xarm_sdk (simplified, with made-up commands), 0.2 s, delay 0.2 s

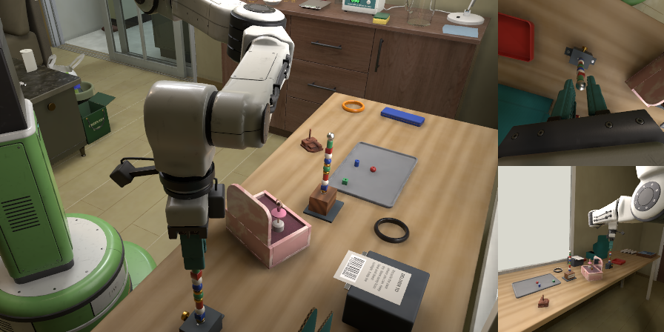R 183 -614 955, 1 0 -100, 41 91 0, 22. Base. Camera 60 -1052 1413, 36 75 -56, 90 -43 0
arm.set_servo_cartesian([183.3, -614.0, 955.4, 179.8, 0.3, 155.9])
arm.set_gripper_position(197)
base.move(0.0, 0.0, 0.0)

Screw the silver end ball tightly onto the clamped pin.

arm.set_servo_cartesian([183.0, -614.2, 955.7, 180.0, 0.2, 203.7])
